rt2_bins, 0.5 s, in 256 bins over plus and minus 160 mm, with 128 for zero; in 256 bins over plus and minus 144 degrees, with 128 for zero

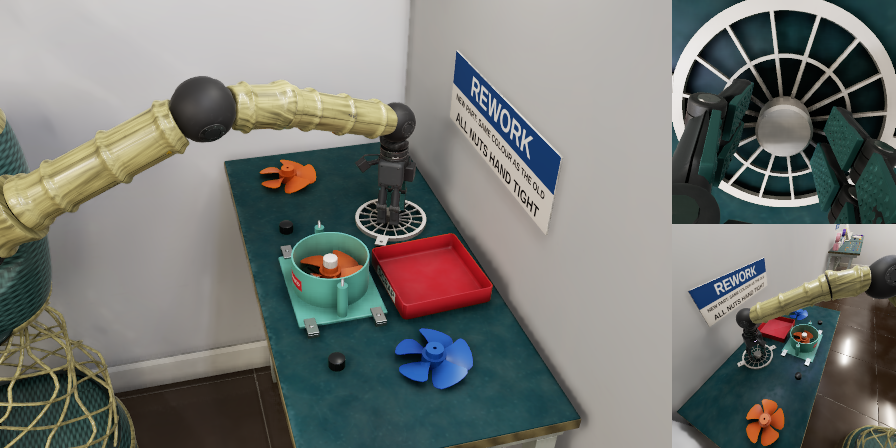R 963 -194 31, 0 -1 -100, 60 80 -1, 56. Camera 318 -1510 1025, 29 76 -58, 93 -36 0

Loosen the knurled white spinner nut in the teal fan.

0 119 121 162 128 128 123 141
